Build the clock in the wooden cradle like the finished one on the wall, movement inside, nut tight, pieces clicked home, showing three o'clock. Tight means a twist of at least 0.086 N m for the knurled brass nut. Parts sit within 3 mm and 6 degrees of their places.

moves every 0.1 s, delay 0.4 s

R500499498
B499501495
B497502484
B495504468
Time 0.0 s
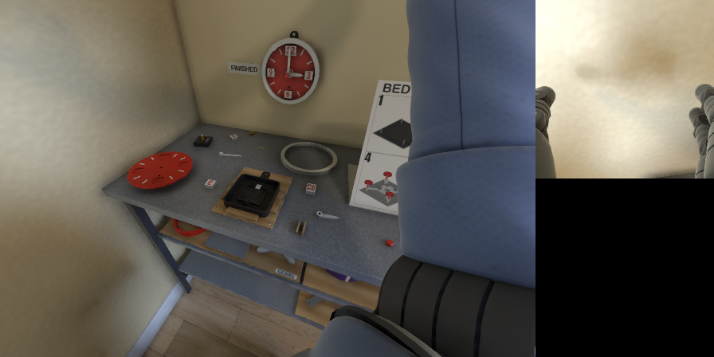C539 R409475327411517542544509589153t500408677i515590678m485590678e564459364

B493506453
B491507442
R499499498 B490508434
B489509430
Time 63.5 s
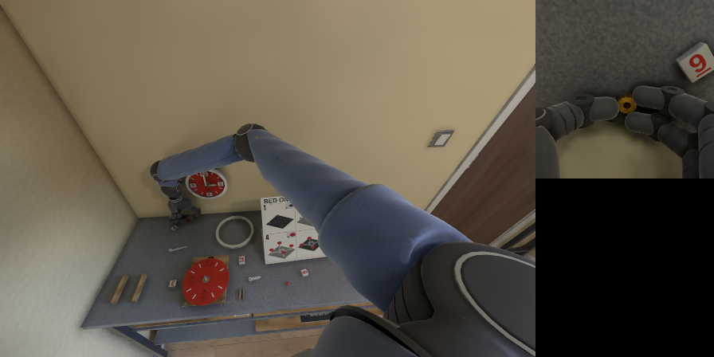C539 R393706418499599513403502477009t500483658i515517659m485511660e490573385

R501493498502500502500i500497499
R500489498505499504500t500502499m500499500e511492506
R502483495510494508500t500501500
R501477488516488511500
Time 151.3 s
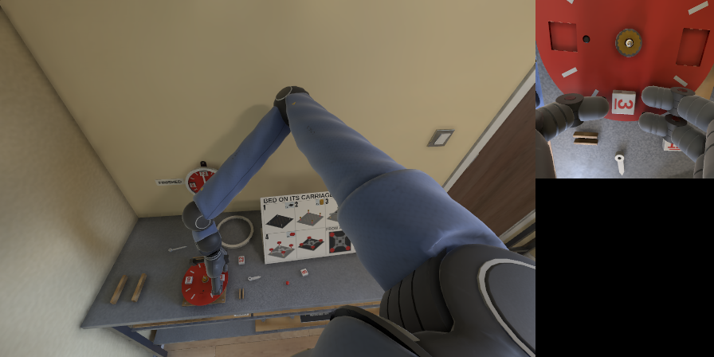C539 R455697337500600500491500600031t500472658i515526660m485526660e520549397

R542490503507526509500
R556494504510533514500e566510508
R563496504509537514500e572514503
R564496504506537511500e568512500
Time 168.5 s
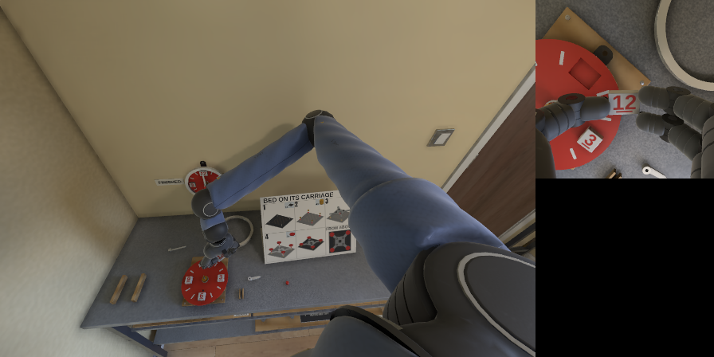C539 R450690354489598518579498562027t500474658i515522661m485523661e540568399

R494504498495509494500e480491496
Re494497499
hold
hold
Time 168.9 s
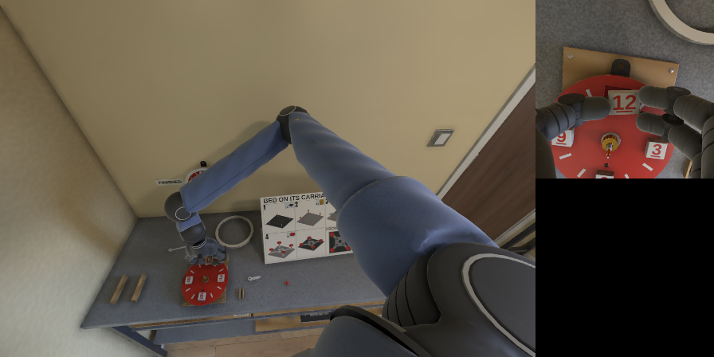C539 R440694351500599511599498514027t500474658i515522661m485523661e520563397

R499499499500500500500
R499501499500501500500
R499504499500502500500
R500505499500502500500
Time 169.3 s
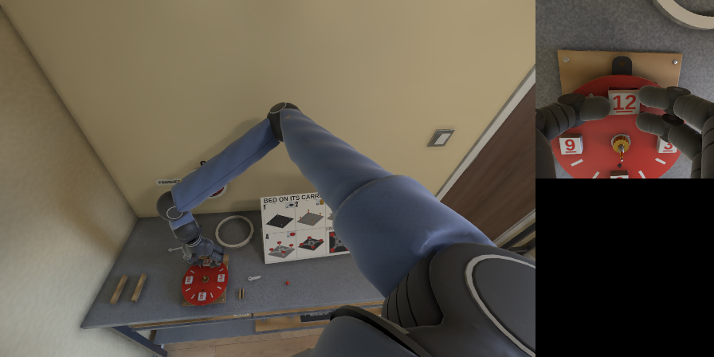C539 R438695351506600506600493506027t500474658i515522661m485523661e515560396

R500504499
R500503499
hold
hold
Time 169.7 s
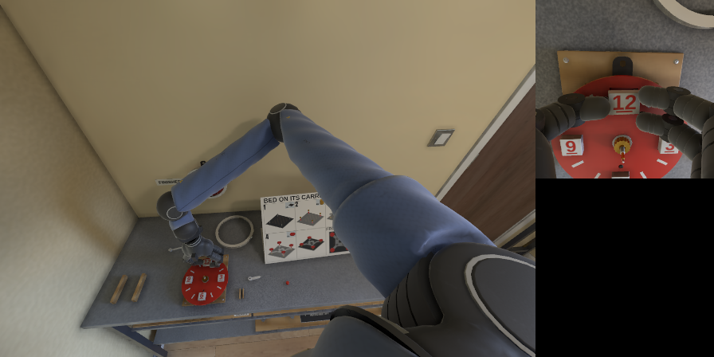C539 R438696351506600506600494504027t500474658i515522661m485523661e514561396

R499502499t500510495i500492496m500491496
R499503498t500517492i500486494m500486494
R500506498t500518491i500485493m500484493
R500508499t500519491i500484493
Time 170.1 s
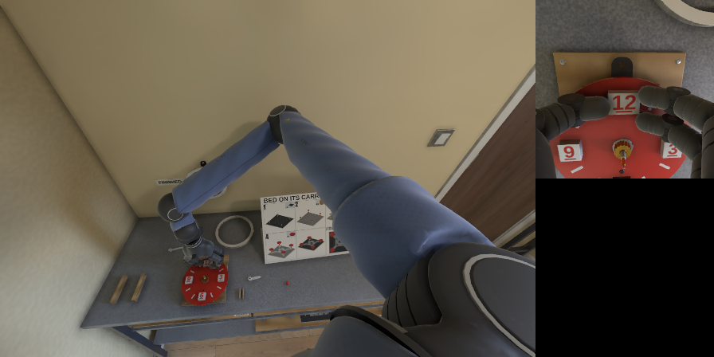C539 R438697351506600506600494504027t500474658i515522660m485523660e514562396

R500511499t500519490m500483492
R500513499
R500516499
R500518499t500520490i500482493m500482492
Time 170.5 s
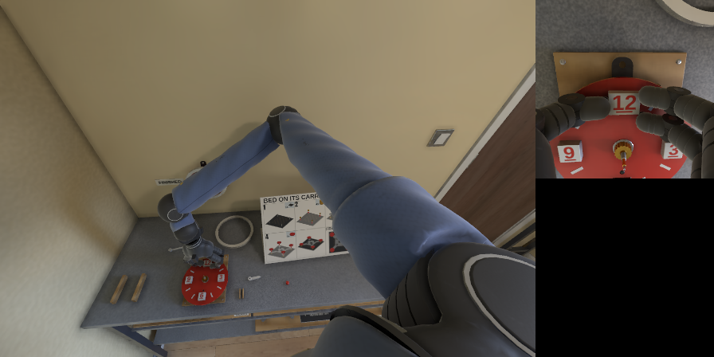C539 R438698351506600506600494504027t500474658i515523660m485523660e514563396

hold
hold
R501510498
R501505498
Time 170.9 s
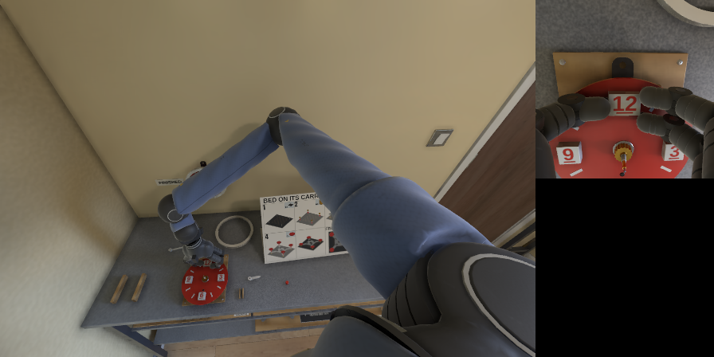C539 R437699352506600507600494504027t500474657i515524658m485524659e513564396

R501500498t500521490i500481494m500480492
R500496498
R500495498500501500500e500496500
R500495498
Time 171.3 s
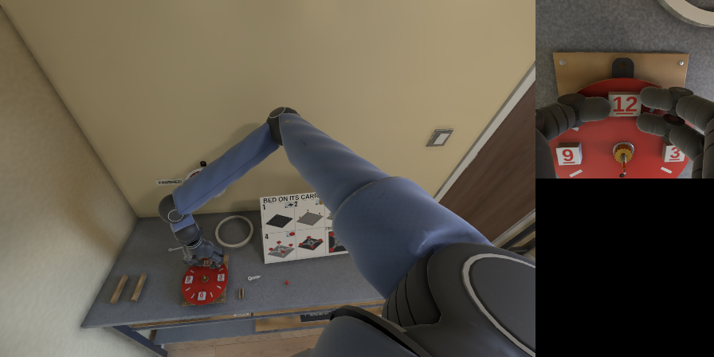C539 R437698352506600507600494504027t500474657i515524658m485524659e513564396

hold
hold
hold
R499498499
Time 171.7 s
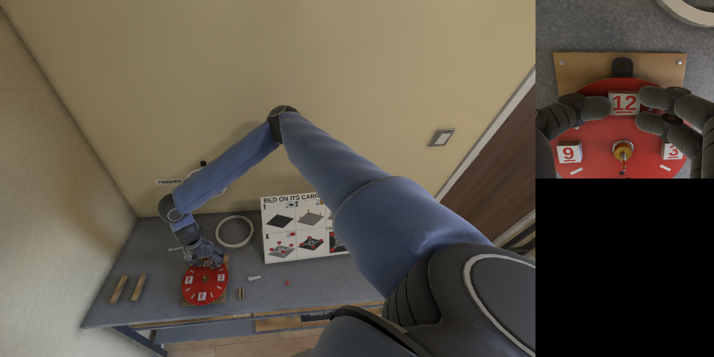C539 R438697351506600507600494504026t500474659i515523660m485523661e514563395

Rt500517491i500486494m500486492
R499500499t500506497i500495498m500495497
R500501499t500499500i500501500m500501500
R500501499t500498500i500502500m500502500
Rt500496500i500504500m500504500
Rt500495500i500505500m500505500
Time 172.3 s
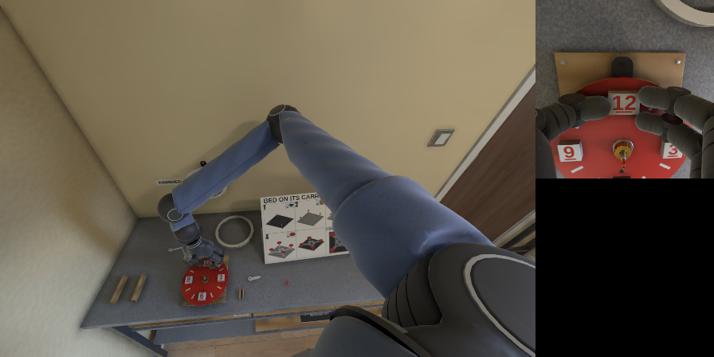C539 R438697351506600507600494504026t500474659i515523660m485523662e514562395

Rt500494500i500506500m500508499
Rt500497500m500505499
hold
Ri500495500m500494499
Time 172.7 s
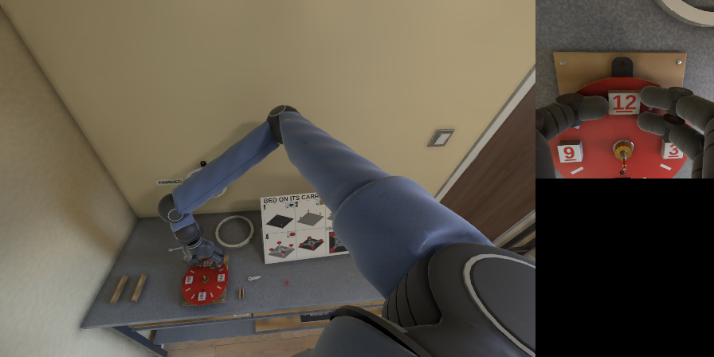C539 R438698351506600506600494503032t500471659i515525660m485526661e514562395

R500496498501500501500t500508500i500495500m500494500
R501492498503499503500i500495500m500495500
R507486497507493508500t500505500i500495500m500495500
R516482495511485511500t500499500
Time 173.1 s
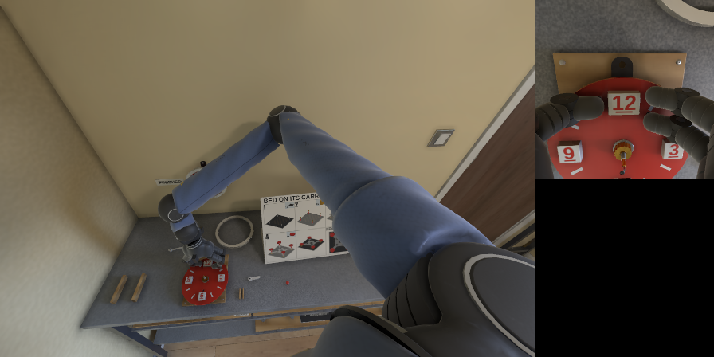C539 R438698351506600506600494503041t500467659i515530660m485531661e514562395

R530481491515474511500t500502498i500496499m500496498
R539484489517465509500t500510494i500492496m500491496
R544489488517460503500t500501500i500499500m500499500e541495506
R546493488515459496500t500504499i500497499m500496499e538496504
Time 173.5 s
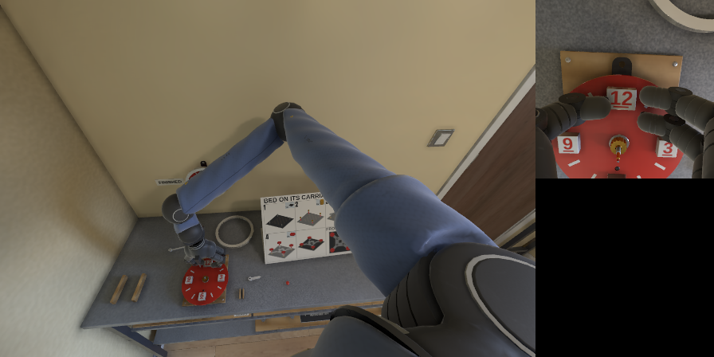C539 R439695351500599511600499507028t500474659i515524660m485525660e518560396

R544496489510460489500t500498503i500504502m500504502e536493504
R542498491505461484500
R539499492499463482500
R537501492495465481500
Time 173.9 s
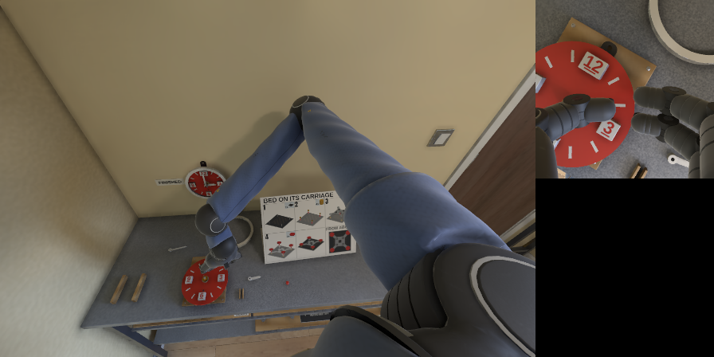C539 R456688347477593529580502559018t500478657i515518658m485518658e532556399

R535503492493466483500e540497500
R533506493492467485500e546511499
R529508494491472488500e540512498
R519507496490481491500
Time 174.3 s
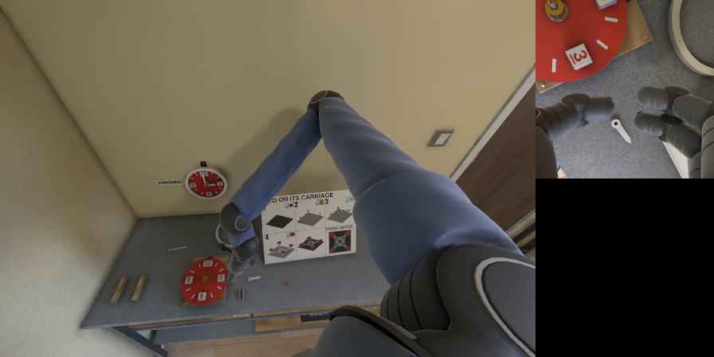C539 R474688344483596522534485593021t500478658i515521660m485521660e546553400

R508505498492490494500
hold
R500500498499500498500
hold
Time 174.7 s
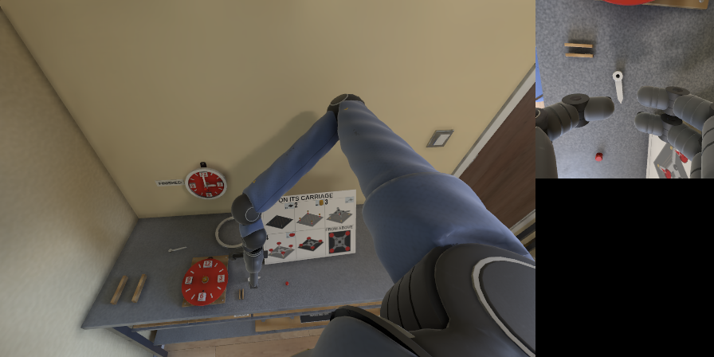C539 R488691341495600505488494599022t500478659i515521660m485522660e562554400

hold
R500506500500498500500
R500514500500496500500
R500522500501496500500
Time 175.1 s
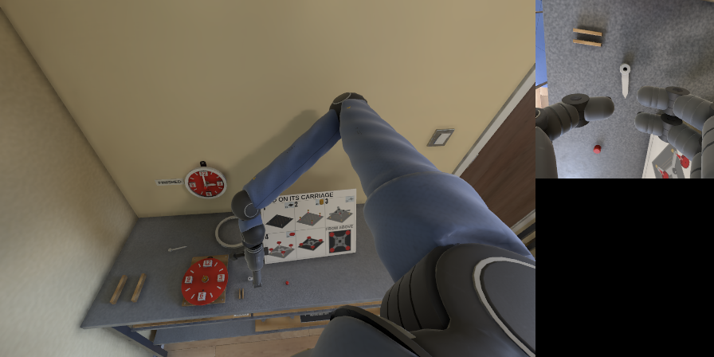C539 R489692341500600500483500599022t500478659i515521660m485522660e563554400

R499526500501496500500
R500525499
R500518498500499500500
R500511498
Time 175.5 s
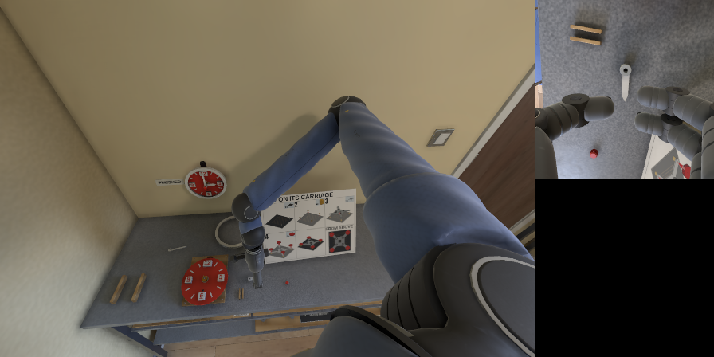C539 R489696341500600500479500598022t500478659i515521660m485522660e563556400

R499505499
hold
R500501499
Rt500499501i500500501
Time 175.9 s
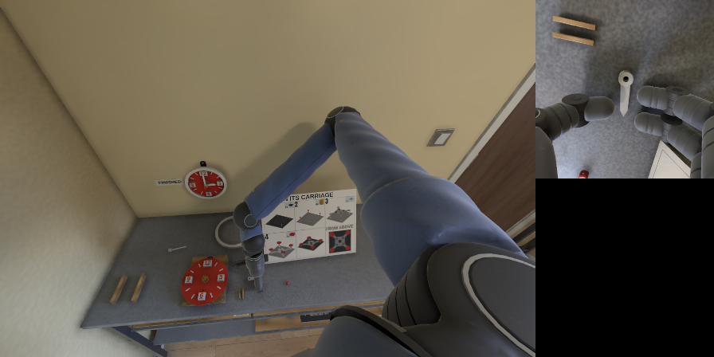C539 R489706341500600500476500597022t500478659i515521660m485522660e562564399

Rm500500501
Rt500505501i500497501m500497501
Ri500496501m500496501
R500500498i500495500m500495500
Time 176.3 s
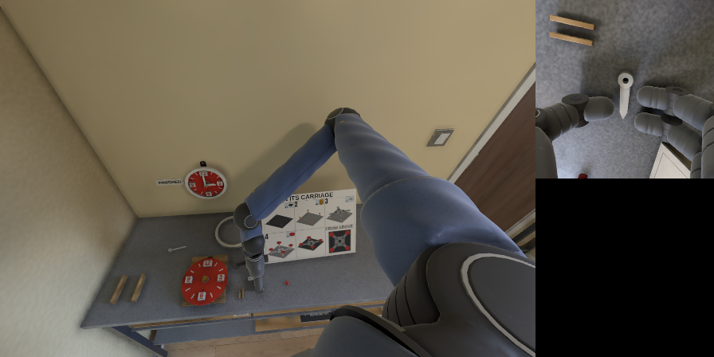C539 R489706341500600500476500597022t500477658i515521659m485521659e562565400

Rt500503500i500495500m500495500
Rt500503500i500495500m500495500
Ri500495500m500495500
Rt500503500i500496500m500495500
Rt500503500i500496500m500495500
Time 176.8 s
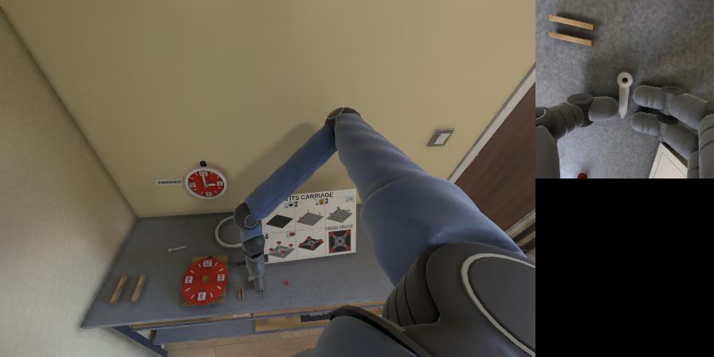C539 R489706342500600500476500597013t500482658i515518660m485518660e562565399

Rt500504500i500496500m500496500
Rt500499500i500500501m500501500
Rt500501499i500499499m500499499
Rt500502498
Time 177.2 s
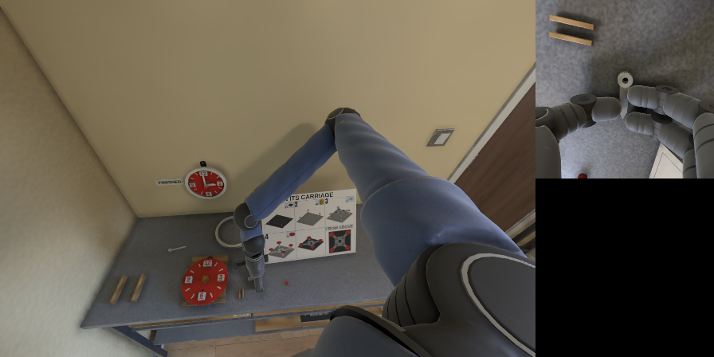C539 R489706341500600500476500597003t500486658i515511659m485511660e562565399

Rt500503499i500498499m500498499
hold
hold
R500499498
R500497498
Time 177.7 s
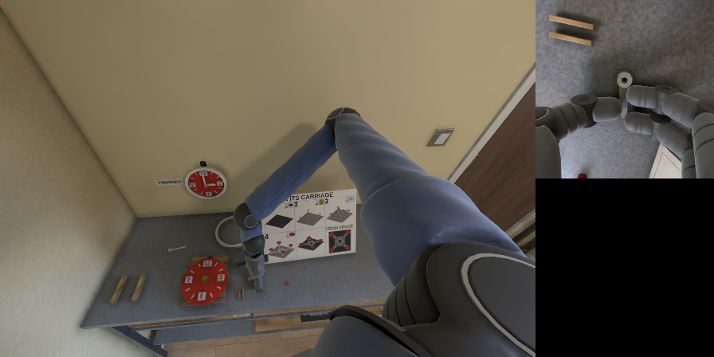C539 R489706341500600500476500597003t500486658i515511660m485510660e562565399

R500493498502500501500
R499490498504500503500e504493500
R498486497508500506500e506495499
R493481496512500509500e505497501
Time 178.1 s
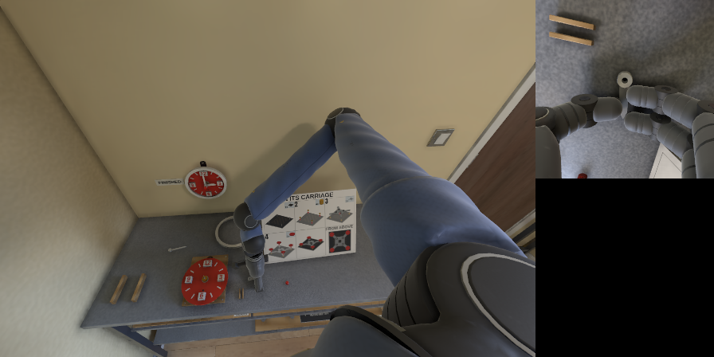C539 R489706341500600500476500597003t500486658i515511660m485511660e562565399

R482474495512502511500e494496500
R470471493510504511500e477492502
R457473491506505509500
R447478491501505506500
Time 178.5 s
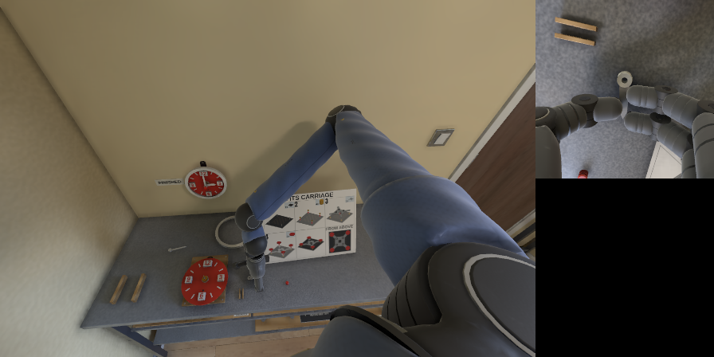C539 R489703341496600506477493597003t500486659i515511660m485511660e563563399

R442485490496506502500
R443490491493506499500e454491497
R449497492490505494500e456490496
R458501494488504489500e461494495
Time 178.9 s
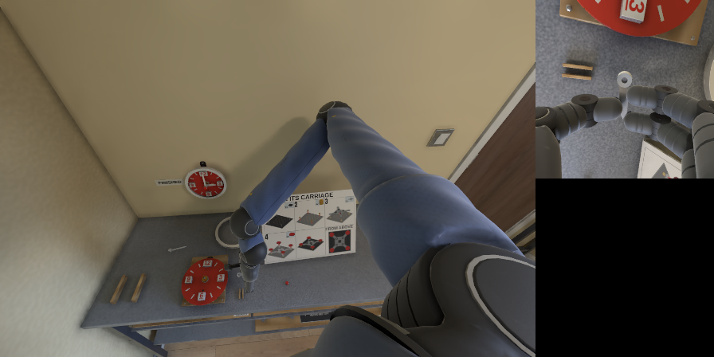C539 R477692339481596520484477596003t500486659i515511660m485511660e551560400

R473503496489503488500
R485502498491502489500
R494502498
R498499498498500498500
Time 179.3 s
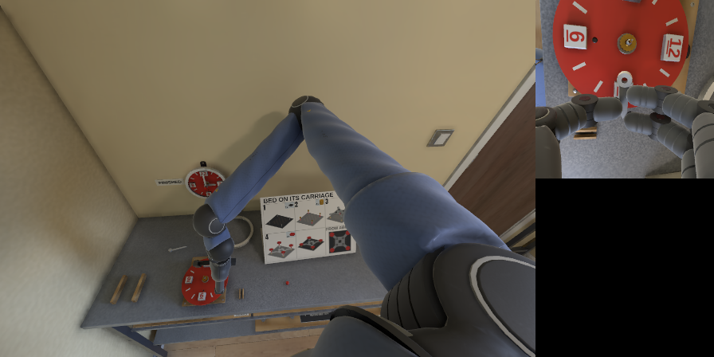C539 R456688336483597515491484598003t500486659i515511660m485511660e529556399

hold
R500499499
hold
R499500501
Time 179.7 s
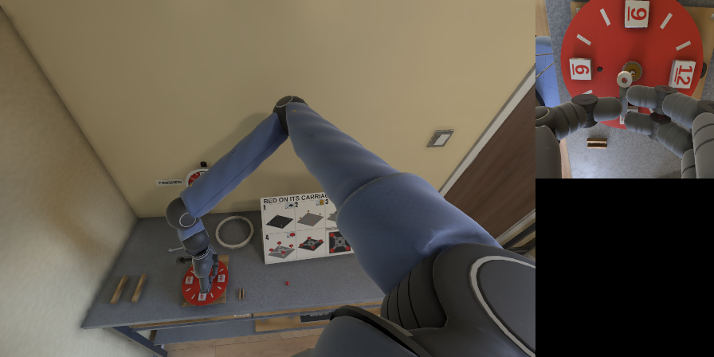C539 R447690334500600501494499600003t500486659i515511660m485511660e519556397

R499500502
R500499504
R500499505500501500500
R500500503
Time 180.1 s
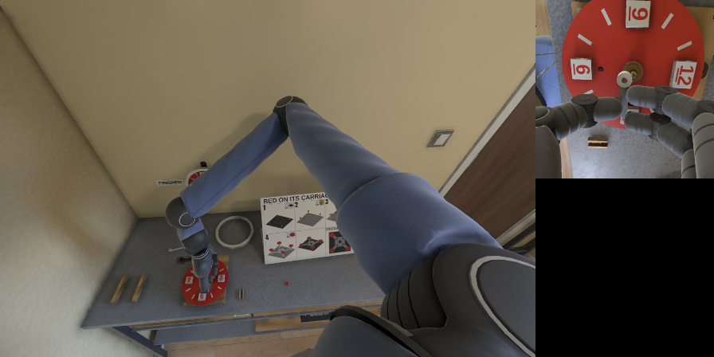C539 R446690334500600500493500600003t500486659i515511660m485511660e519556397

R500501501
R499502499
R499502499
R499503499
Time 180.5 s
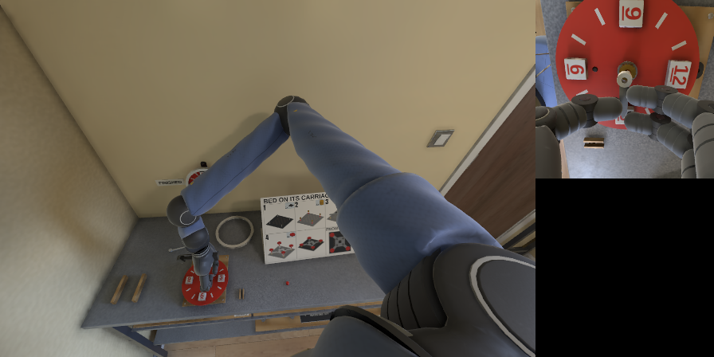C539 R446690336500600500494500600003t500486659i515511660m485511660e520556397

R500503499
R500503499
R500503499
hold
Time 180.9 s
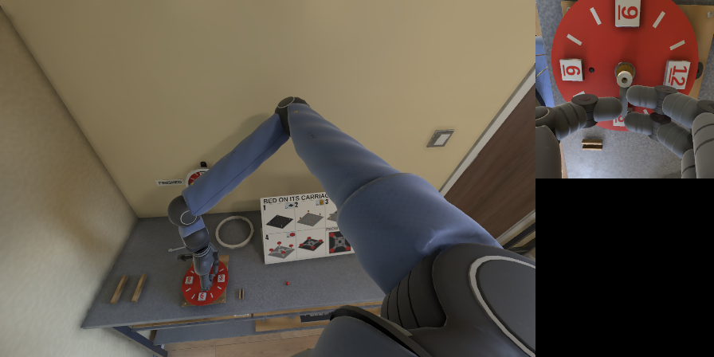C539 R446692337500600499494501600003t500486659i515511660m485511660e520557397

R499501498
hold
hold
hold
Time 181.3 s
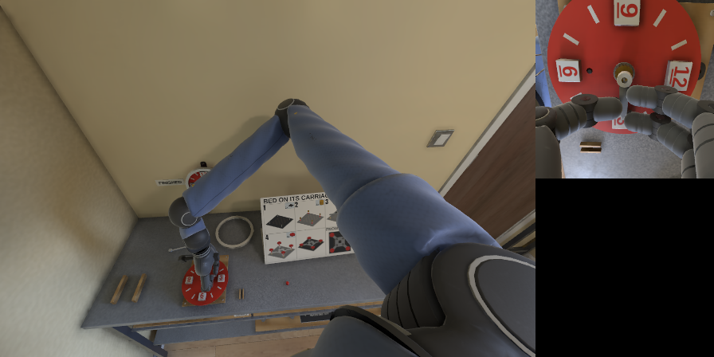C539 R446693337500600499494501600003t500486659i515511660m485511660e520558397

R500499499
hold
hold
hold
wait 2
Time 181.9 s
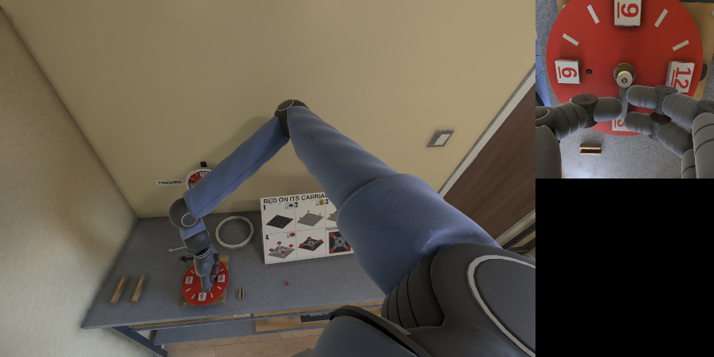C539 R446694337500600500494500600003t500486659i515511660m485511660e520559397

R500500498
hold
R501499499
R501499500
R500499500
R499499500
hold
R498499499t500503498m500498500
